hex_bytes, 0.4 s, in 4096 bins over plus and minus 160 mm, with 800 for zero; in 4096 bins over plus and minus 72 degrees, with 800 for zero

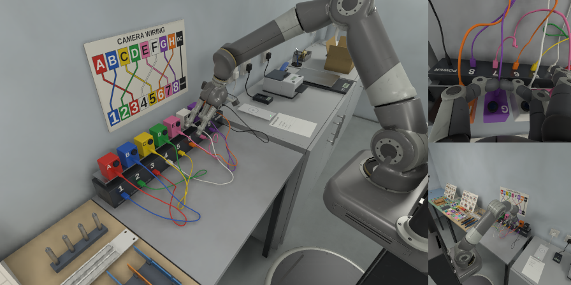R -27 565 913, -28 96 6, -51 -9 -86, 0, tips 0 -13 159, 30 108 169, 0 8 160, -30 104 173. Base. Camera 1558, 0 60 80, 100 -1 0

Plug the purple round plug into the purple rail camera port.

7A37E98167F480A7D9FFF80080080080077C840800800800800800800800800800
